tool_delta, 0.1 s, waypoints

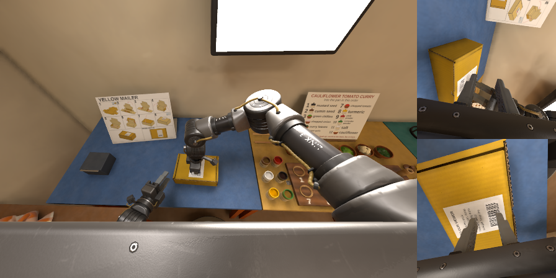R -61 676 295, -5 100 1, -8 0 -100, 36. L -192 614 225, 32 33 89, 3 -94 34, 34. Base. Head 0 54. Camera 780, 0 81 58, 100 0 0

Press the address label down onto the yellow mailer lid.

R519498485499500500500 L522511490500501499519 B500500500
